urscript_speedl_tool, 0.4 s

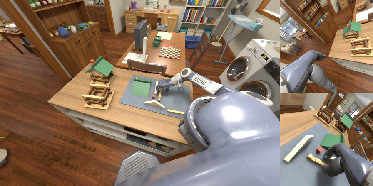R 173 584 475, -7 100 1, -96 -7 26, 22, tips 15 28 124, 24 65 125, 7 65 125, -10 40 66, -21 40 60. L -473 218 160, 0 100 0, 47 0 -88, 96, tips 15 12 123, 21 -106 124, 4 -106 125, -13 -107 122, -28 -104 102. Base. Head -28 51. Camera 645, 0 78 62, 100 0 0

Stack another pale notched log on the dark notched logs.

speedl(in_tool([-0.001, 0.006, 0.007, 0.00, 0.00, 0.00]), a=5) # right
rq_move(196) # right
set_thumb([0.000, 0.000, 0.000]) # right
set_index([0.000, 0.000, 0.000]) # right
set_middle([0.000, 0.000, 0.000]) # right
set_ring([0.000, 0.000, 0.000]) # right
set_little([0.000, 0.000, 0.000]) # right
speedl(in_tool([0.000, 0.000, 0.000, 0.00, 0.00, 0.00]), a=5) # left
rq_move(0) # left
set_thumb([0.000, 0.000, 0.000]) # left
set_index([0.000, 0.000, 0.000]) # left
set_middle([0.000, 0.000, 0.000]) # left
set_ring([0.000, 0.000, 0.000]) # left
set_little([0.000, 0.000, 0.000]) # left
set_base([0.000, 0.000, 0.000])
set_head([0.00, 0.00])
